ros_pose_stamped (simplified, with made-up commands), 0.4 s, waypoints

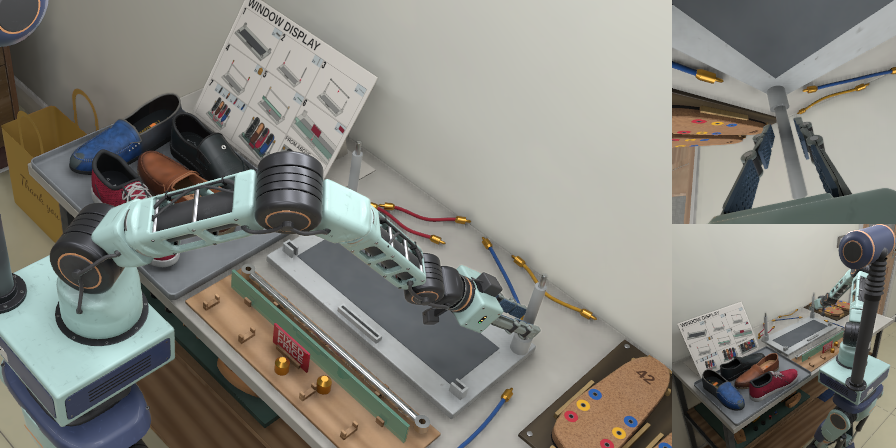R 626 -436 105, 73 -34 -59, 42 91 0, 38. Base. Camera -500 -941 1380, 55 48 -68, 72 -69 10
pose: {position: {x: 0.6264, y: -0.4362, z: 0.1053}, orientation: {x: 0.193, y: 0.869, z: -0.098, w: 0.444}}
gripper: {position: 0.0376}
base: {forward: 0.0000, left: 0.0000, turn_left: 0.000}

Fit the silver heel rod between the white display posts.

pose: {position: {x: 0.5735, y: -0.4024, z: 0.1293}, orientation: {x: 0.206, y: 0.891, z: -0.070, w: 0.399}}
base: {forward: -0.0001, left: 0.0000, turn_left: 0.000}
